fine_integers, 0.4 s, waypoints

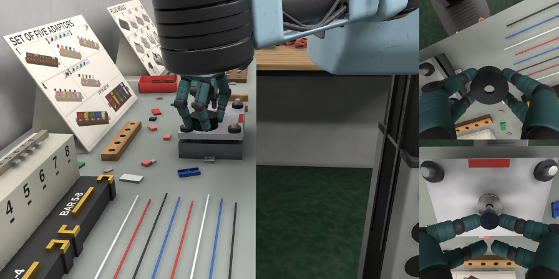R 342 -100 100, -1 0 -100, 1 100 0, 16, tips 19 -16 109, 19 17 109, -19 10 105, -19 -10 105. L 322 108 135, 1 1 -100, 40 92 1, 32, tips 19 25 130, 19 -23 130, -19 -24 130, -19 24 130. Base. Camera 239 819 392, 10 -92 -39, -100 -10 -2
34193,-10021,9956,-111,-31354,-66,1622,1861,-1568,10879,1857,1674,10919,-1857,988,10510,-1857,-1006,10517,32199,10776,13451,6411,30714,122,3169,1859,2452,13004,1857,-2337,12961,-1857,-2401,12980,-1857,2397,13006,0,0,0

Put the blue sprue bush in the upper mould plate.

34276,-9909,8010,-110,-31354,-61,103,1862,-1175,10663,1857,887,10429,-1857,998,10502,-1857,-983,10499,32201,10783,13501,6411,30712,121,1643,1711,118,12187,2257,1451,10870,-1457,1488,10787,-1457,-1512,10904,1,-6,-2
